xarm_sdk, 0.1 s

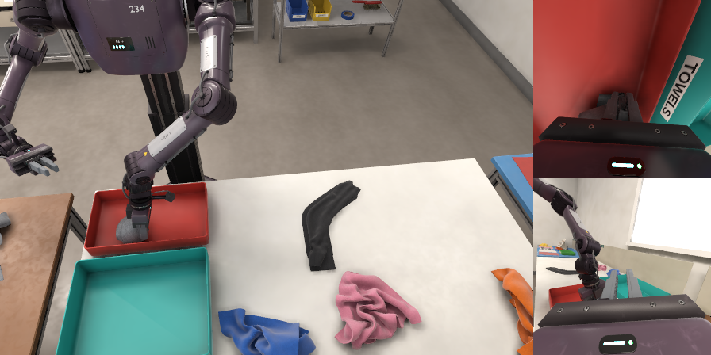R 351 -278 1093, 64 75 18, 71 -66 26, 15. L 449 -68 852, 31 -13 -94, 95 4 30, 14. Base. Camera 1037 232 1873, -60 10 -79, 13 99 3
right.set_servo_cartesian([351.4, -277.9, 1093.3, 55.7, -71.9, 172.8])
right.set_gripper_position(118)
left.set_servo_cartesian([448.6, -67.9, 852.2, 162.1, 7.8, 90.2])
left.set_gripper_position(104)
base.move(0.0, 0.0, 0.0)

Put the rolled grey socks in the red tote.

right.set_servo_cartesian([351.5, -278.1, 1093.3, 55.4, -71.8, 173.0])
left.set_servo_cartesian([456.8, -68.3, 850.5, 158.8, 7.5, 90.2])
left.set_gripper_position(71)
base.move(0.0, 0.1, 0.0)
